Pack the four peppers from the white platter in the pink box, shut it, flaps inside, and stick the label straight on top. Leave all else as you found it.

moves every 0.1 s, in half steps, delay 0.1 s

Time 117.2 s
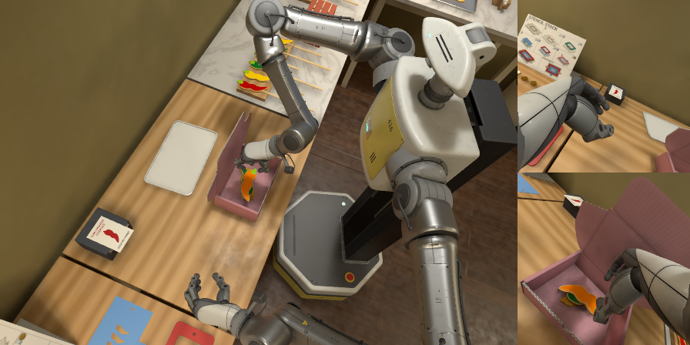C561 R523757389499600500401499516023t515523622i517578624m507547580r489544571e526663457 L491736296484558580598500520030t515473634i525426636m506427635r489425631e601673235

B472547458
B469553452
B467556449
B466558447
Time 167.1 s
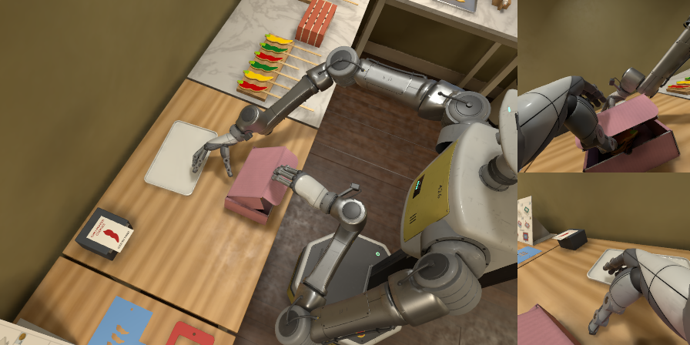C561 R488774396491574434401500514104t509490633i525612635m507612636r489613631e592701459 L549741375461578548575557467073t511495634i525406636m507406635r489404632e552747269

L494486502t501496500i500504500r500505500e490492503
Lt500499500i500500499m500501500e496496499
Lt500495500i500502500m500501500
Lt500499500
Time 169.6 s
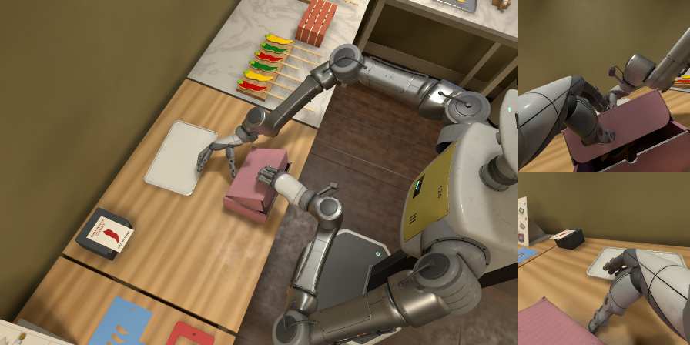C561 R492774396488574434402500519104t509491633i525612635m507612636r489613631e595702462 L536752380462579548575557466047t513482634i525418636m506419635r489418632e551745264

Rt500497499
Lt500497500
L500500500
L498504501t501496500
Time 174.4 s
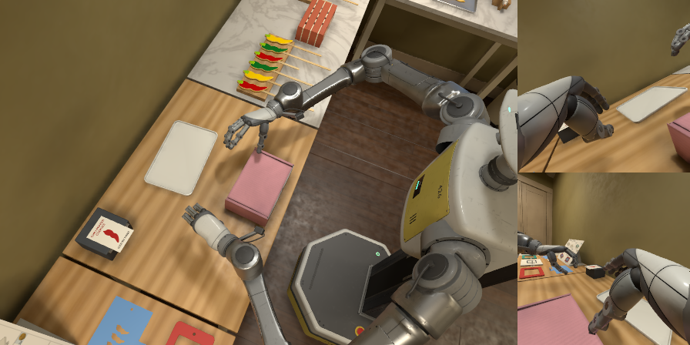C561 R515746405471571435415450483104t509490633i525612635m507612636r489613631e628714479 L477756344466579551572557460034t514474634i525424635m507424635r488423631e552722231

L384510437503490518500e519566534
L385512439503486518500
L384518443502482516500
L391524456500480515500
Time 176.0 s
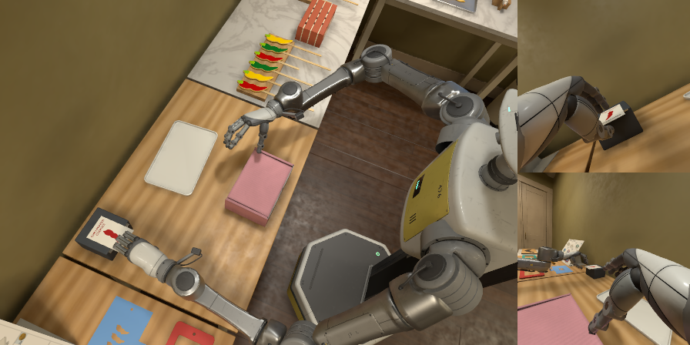C561 R515746405471571435415450483104t509490633i525612635m507612636r489613631e628714479 L434764328443571542567570473034t514475634i525424635m507424635r488423631e554745257

hold
L483506506
L466512511
L461516516
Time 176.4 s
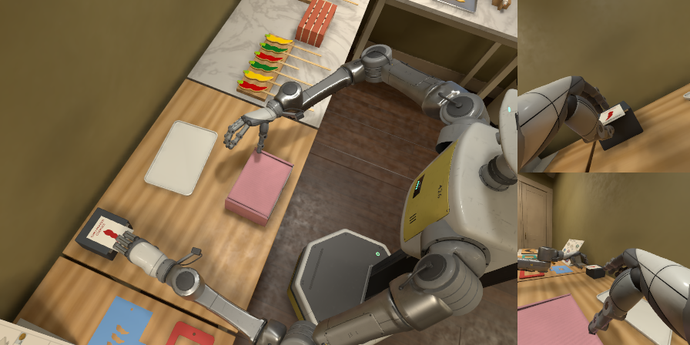C561 R515746405471571435415450483104t509490633i525612635m507612636r489613631e628714479 L431764328443571542567570473034t514475634i525424635m507424635r488423631e552746263

L467516515
L482510509
L497500503
hold
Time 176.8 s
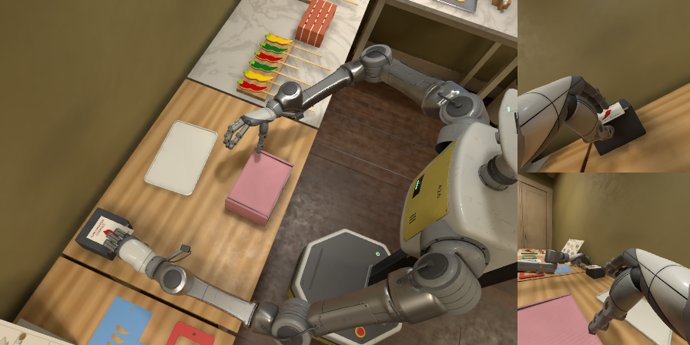C561 R515746405471571435415450483104t509490633i525612635m507612636r489613631e628714479 L425768331443571542567569473034t514475634i525424635m507424635r488423631e550746271

Lt500497500i500501500m500502500r500501500
Lt501494500i500504500m500505500r500505500
Lm500505500
Lt501495500i500504500m500505500r500505500
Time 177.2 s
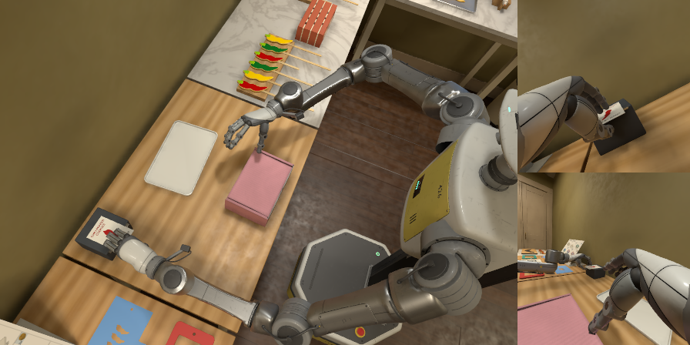C561 R515746405471571435415450483104t509490633i525612635m507612636r489613631e628714479 L425768331443571542567570473028t515471634i525426635m507427635r488426631e550746271

Lt501496500i500504500m500505500r500505500
Lt501496500i500504500m500505500r500505500
Lt501496500i500505500m500505500r500505500
Lt501496500i500505500m500505500r500505500
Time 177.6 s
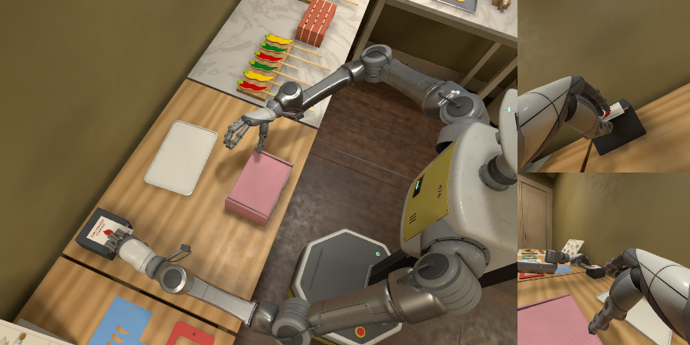C561 R515746405471571435415450483104t509490633i525612635m507612636r489613631e628714479 L425768331443571542567570473017t516466634i525431635m507433635r488432631e550746271

Lt501496500i500505500m500505500r500505500
Lt501496500i500505500m500505500r500505500
Lt501496500i500505500m500501500r500505500
Lt501495500i500505500r500505500
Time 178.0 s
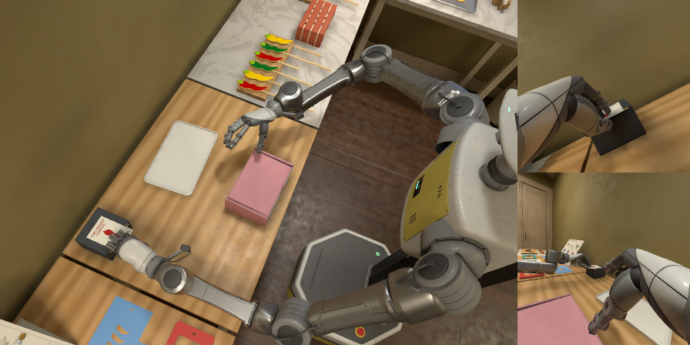C561 R515746405471571435415450483104t509490633i525612635m507612636r489613631e628714479 L425767331443571542567570473008t516462635i525437635m507437636r488438631e550746271

Lt501495500i500505500r500505500
Lt500498500i500505500r500500499
Lt501495498i500502499m500502499r500503499
Lt501494497
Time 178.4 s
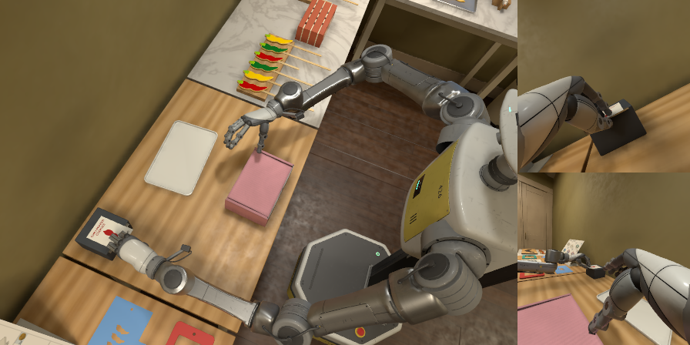C561 R515746405471571435415450483104t509490633i525612635m507612636r489613631e628714479 L425767331443571542566570473005t516461635i525441636m507438636r488439632e550746271

Lt501493498r500501500
Lt500495499i499502499r500502499
Lt500497499
Lt500497499
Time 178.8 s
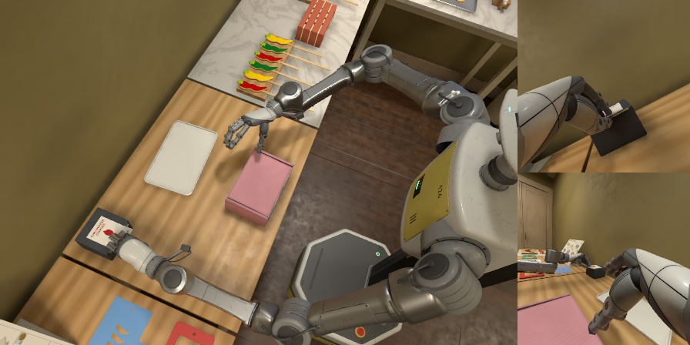C561 R515746405471571435415450483104t509490633i525612635m507612636r489613631e628714479 L425767331443571542566570473003t517459634i525441635m507438635r488439632e550746271

Lt500497499
L504498499t500497499r500501500
L511486495501500502500t500497499
L521470493503500505500
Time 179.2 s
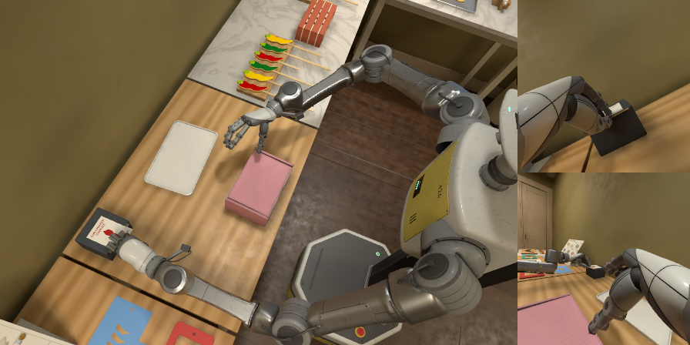C561 R515746405471571435415450483104t509490633i525612635m507612636r489613631e628714479 L425766331442570542566570473002t517458634i525441635m507438635r488440632e551746270

L530454488505500511500
L533442485506500515500t499498500r500501500
L539434484507500519500t500498500
L544424485509500520500
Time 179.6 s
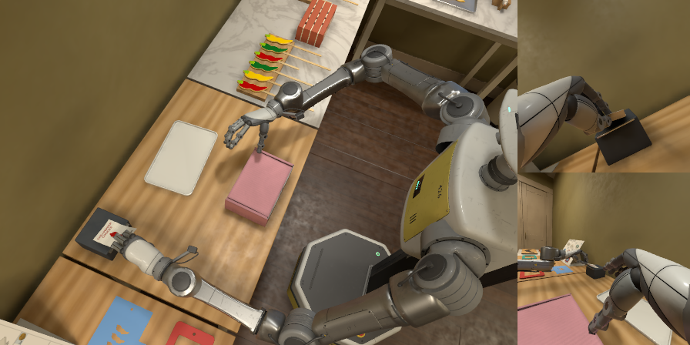C561 R515746405471571435415450483104t509490633i525612635m507612636r489613631e628714479 L432756328436563544559577476000t517456634i524443635m507439635r488441632e556750264

L553418490507500519500m500501500r500501500
L566418499504500515500
L584436520503500512500
L597462541502502508500i500501500r500501500e532510463
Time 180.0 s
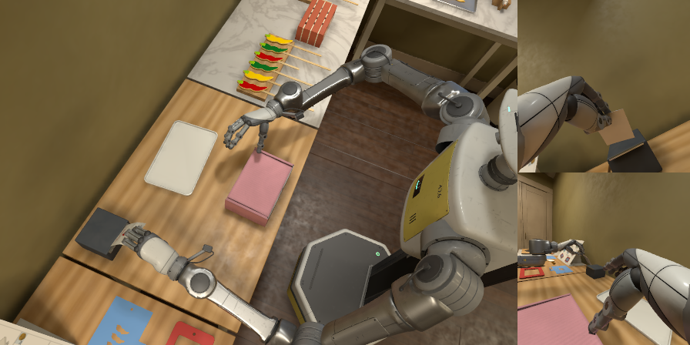C561 R515746405471571435415450483104t509490633i525612635m507612636r489613631e628714479 L444740328430554546551584479000t517456634i524442635m507440635r488442632e564752254

L606484557e532512473
L607494561499500502500e530514482
L609500563499498502500t500498500m500501500r500501500e529518492
L611502560499498502500t500498499
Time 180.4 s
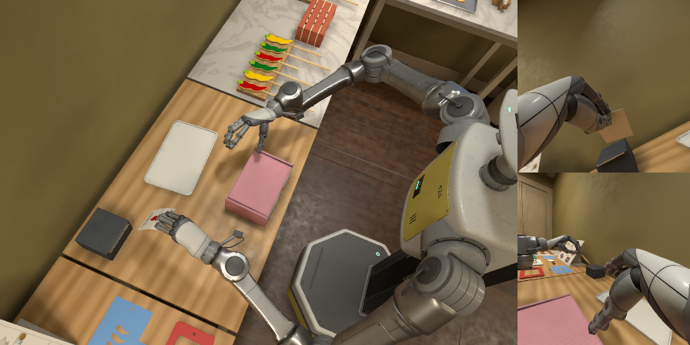C561 R515746405471571435415450483104t509490633i525612635m507612636r489613631e628714479 L466738340428553545549585479000t517456634i525443635m507440635r488443632e570755249

L610502558496498501500i500502499
L612502556494496500500t500497499r500501499
L614506549492496500500e528520513
L618506540490496503500e535524516
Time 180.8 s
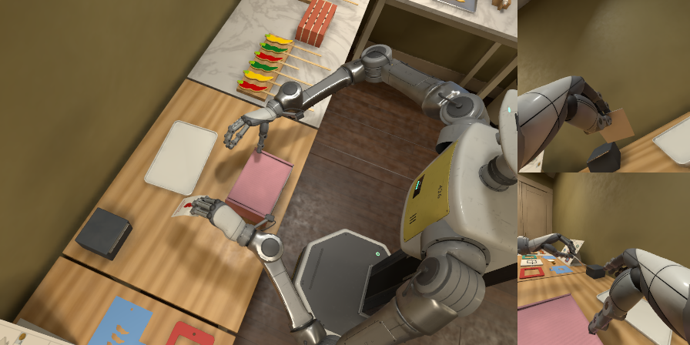C561 R515746405471571435415450483104t509490633i525612635m507612636r489613631e628714479 L488739351426554541549584477000t517456634i525443635m507440635r488444631e577760251

L621508528490496503500e545528513
L621510520492496502500r500499500e555532515
L620514518494498500500e564532516
L618514523e566532524
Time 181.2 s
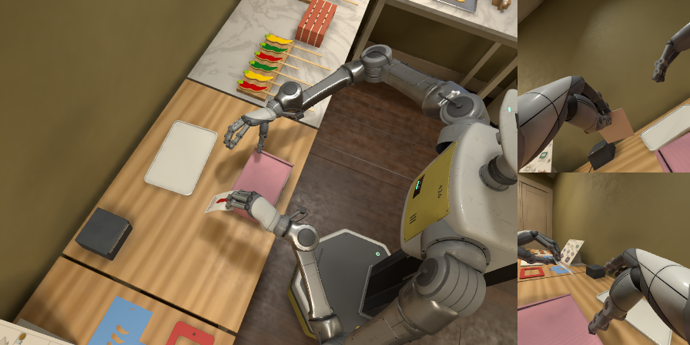C561 R515746405471571435415450483104t509490633i525612635m507612636r489613631e628714479 L513741356425555536549583474000t518456634i525443635m507440635r488444631e589766253

L600514544502500499500e556532541
L577516567506502498500e540528560
L545516592514508496500e518524576
L523514604521514493500e502518578
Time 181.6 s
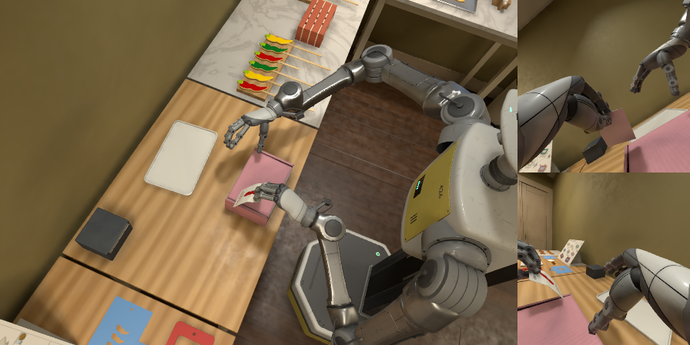C561 R515746405471571435415450483104t509490633i525612635m507612636r489613631e628714479 L529745369426555539549584477000t518456634i525443635m507440635r488443631e598772264

L520512592527516491500e500512562
L526510570529516491500
L522504536521512494500
L511500512
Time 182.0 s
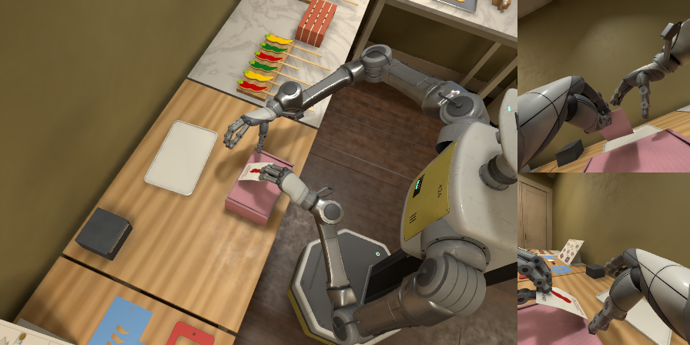C561 R515746405471571435415450483104t509490633i525612635m507612636r489613631e628714479 L533746385433550555552584486000t518456634i525443635m507440635r488443631e599774274

hold
hold
hold
hold
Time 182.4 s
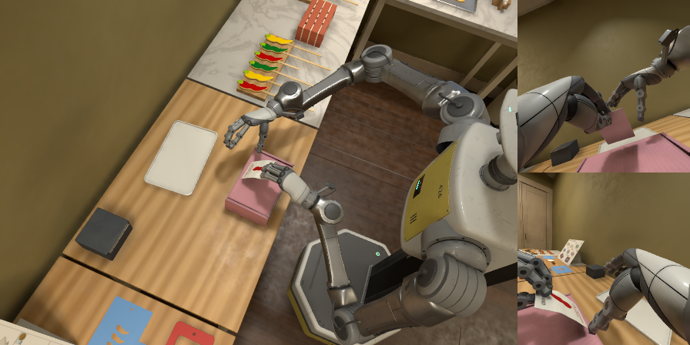C561 R515746405471571435415450483104t509490633i525612635m507612636r489613631e628714479 L534747385434550556552584487000t518456634i525443635m507440635r488443631e599774274

L501500496
L498500494
L498500494
hold
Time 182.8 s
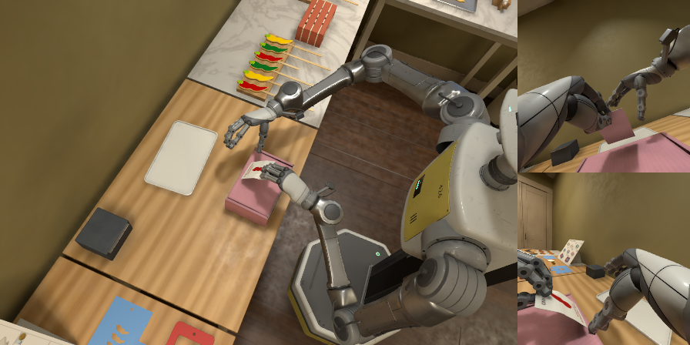C561 R515746405471571435415450483104t509490633i525612635m507612636r489613631e628714479 L533747384434550556552584487000t518456634i525443635m507440635r488443631e599774273

hold
R511498493500502500500 L505518497503496505500
R517498485500504500500 L509536496507494511500
R512498466500504500500 L515544494506494509500
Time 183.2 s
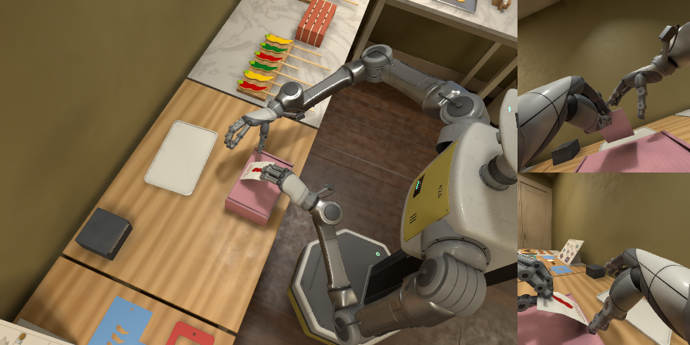C561 R517746404470570436415450485104t509490633i525612635m507612636r489613631e629715479 L534750384431546555549586490000t518456634i525443635m507440635r488443631e602775272

R499500447 L516540492503498503500
R483508434 L518536489499500498500
R475512436 L517532487
R483510457 L514518490
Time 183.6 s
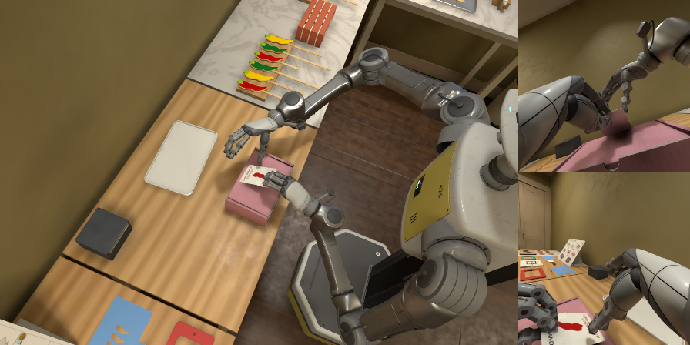C561 R514748392470570436415450485104t509490633i525612635m507612636r489613631e623717475 L537758382430545555549587491000t518456634i525443635m507440635r488443631e605775269

R495502483 L507506496499500498500
hold
hold
R497502490 L501500498503498505500
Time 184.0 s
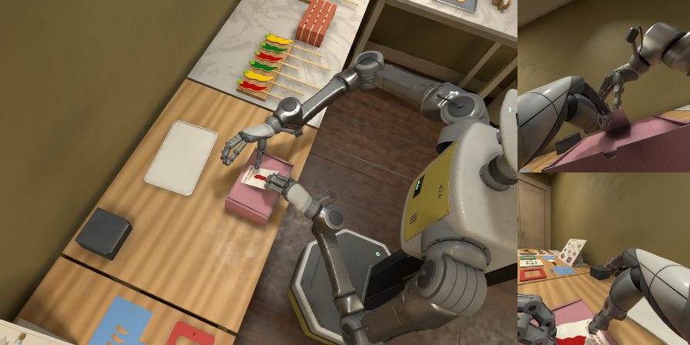C561 R513748391470570436415450485104t509490633i525612635m507612636r489613631e622718474 L538759382430546555549586491000t518456634i525443635m507440635r488443631e606775269

R494508483 L501502498506496507500
R493514479 L505510497498496492500
R496520485 L507516496490498476500
R499522490 L511520495486500469500e540508519
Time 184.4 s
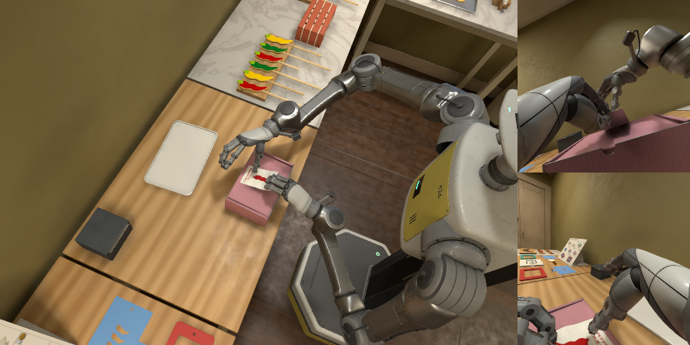C561 R512751387470571436415450485104t509490633i525612635m507612636r489613631e620721472 L539761382431550552554584491000t518456634i525443635m507440635r488443631e610776271

R501522496 L509518496486500471500e514504515
R499522498 L506510498491500482500e498500509
R501522498
R501522498 L501500498499500498500
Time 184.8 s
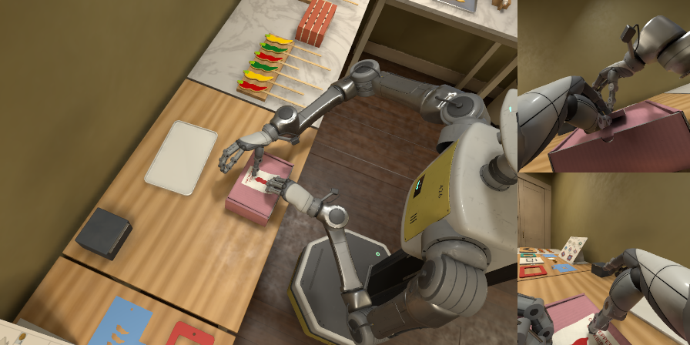C561 R512756387470570436415450485104t509490633i525612635m507612636r489613631e620725470 L540764381439563549565574485000t517456634i525443635m507440635r488443631e611776272

R502522499
R502514499
hold
hold
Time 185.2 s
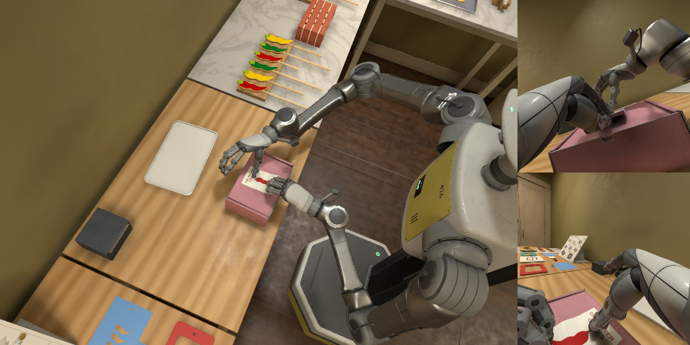C561 R512758387471571436414451485104t509492633i525612635m507612636r489613631e621725470 L540765381440563549565574485000t517456634i525443635m507439635r488443631e611776272

hold
R499510496t499496499 L500496500t501498499r500499500
L498494501t500499500i500501500m500501500r500499500
L496494501t500501500i500499500m500499500
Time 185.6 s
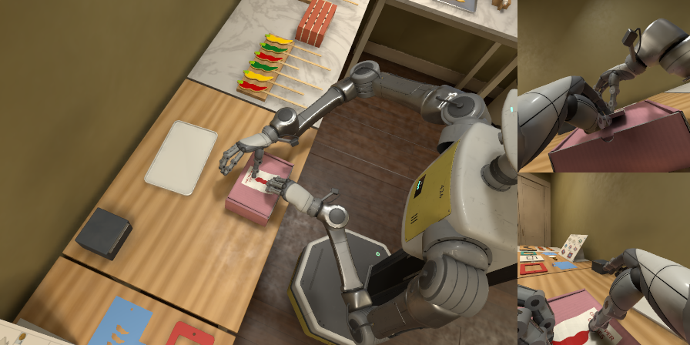C561 R512758387471571436414452485104t509492634i525612635m507612636r489613631e620725470 L540764382440563549565574485000t517457634i525443635m507440635r488442631e611776273

Rt499495498 L496494501
L498494499t500501500i500498500m500498500r500499500
Rt499494498 L499494498t500502500i500498500m500498500
Rt499494498 L501496498t499504500i500496500m500496500r500497500
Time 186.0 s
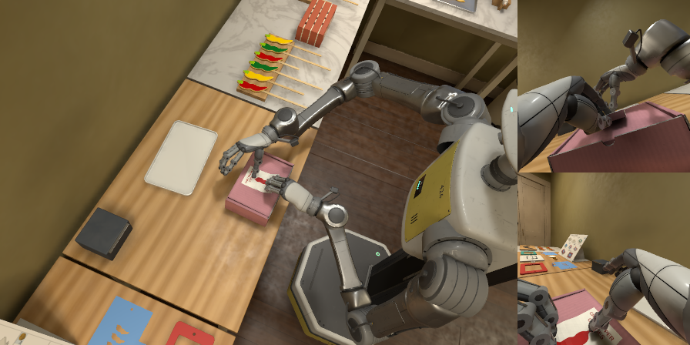C561 R512758387471571436414452485104t509492633i525612635m507612636r489613631e620725470 L540763382440563549565574485002t517458634i525441635m507438635r488441631e611776273

Lt499508500i500494500m500494500r500492500
L503500497t499509500i500494501m500496500
Rt500496498 L505498497t499508500
Rt500498499 L509498494t499506500i500498500
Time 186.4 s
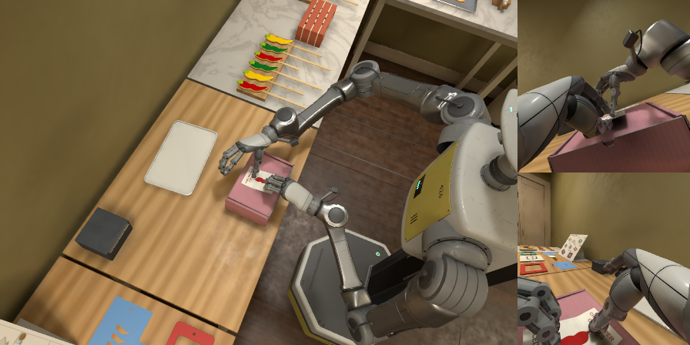C561 R512758387471571436414452485104t509491633i525612635m507612636r489613631e620724470 L540763382440563549565574485016t516466634i525435635m507433635r488434631e611776273

Rt500500499 L511496493i500499500
Rt500502501 L511496493
Rt500504502 L511496493
L511498493t500500501
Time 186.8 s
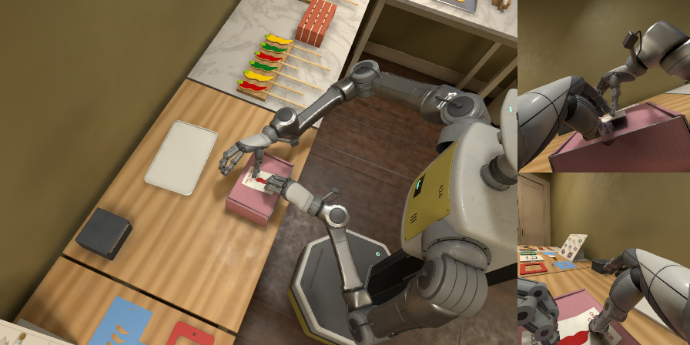C561 R512758387471571436414452485103t509493633i525612635m507612636r489613631e620724470 L541763381440563549565574485020t515469634i525434635m507433635r488433631e612776272

Rt500502501 L507500496t500497500
Rt500501500 L509498494
L514494490t500497500
L523490486
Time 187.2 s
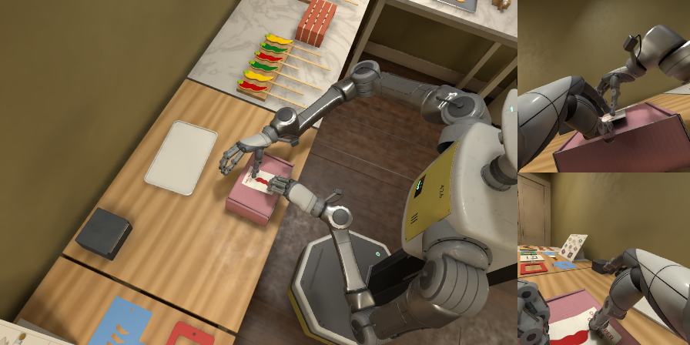C561 R512758387471571436414452485102t509494634i525612635m507612636r489613631e620725470 L543762380440563549565574485017t516466634i525434635m507433635r488433631e614776271

L529490484t500499500
Rt500501500 L520492489
hold
hold
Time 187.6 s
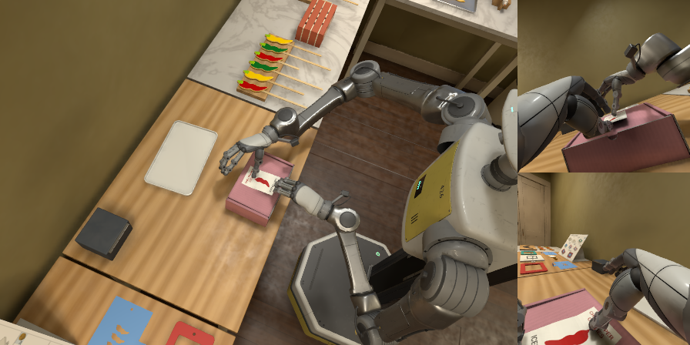C561 R512758387471571436414452485103t509493633i525612635m507612636r489613631e620725470 L547761378440563549565574485016t516465634i525434635m507433635r488433631e617776270

hold
Rt500501500
L496498493
R498506494 L475490469e478496473
R502502491 L450484443e464490449
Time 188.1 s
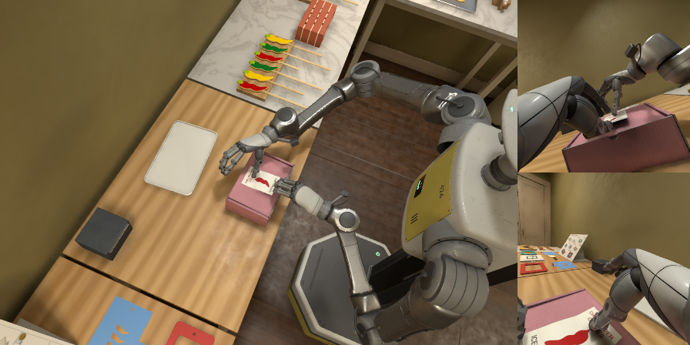C561 R512758387471571436414452485102t509494633i525612635m507612636r489613631e620725470 L546760376440563549565574485016t516465634i525434635m507433635r488433631e616776268

R520502482 L430494429e457484439
R540502473 L425510435e460480440
R556502469 L443524455
R560500468 L467528476
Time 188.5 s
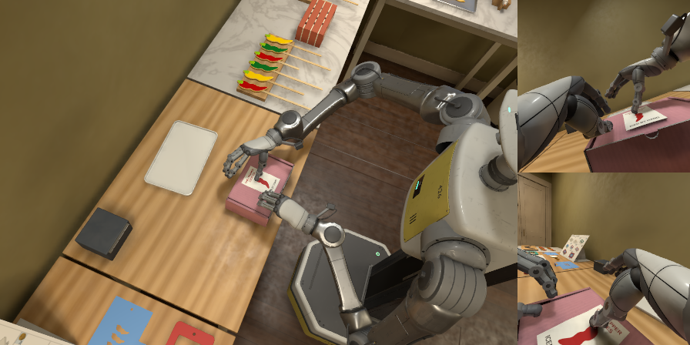C561 R518758383470571436414451485098t510498634i525612635m507612636r489613631e624727471 L531762364440563549566574485016t516465634i525434635m507433635r488433631e608772256

R556502471 L487522489
R544502470t500497500
R516500465t499496499
R488500462t499495499e469504483 L500500500
